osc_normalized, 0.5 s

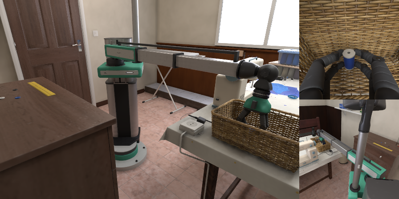R 884 713 66, 16 -18 -97, 75 66 0, 21, tips 18 -19 146, 18 18 146, -18 20 146, -18 -20 146. Camera 1562 309 481, -93 -2 -37, -2 100 -1

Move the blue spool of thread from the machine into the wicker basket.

[0.001, -0.001, -0.190, -0.002, -0.001, 0.000, 0.90, 0.000, 0.000, 0.000, 0.000, 0.000, 0.000, 0.000, 0.000, 0.000, 0.000, 0.000, 0.000]
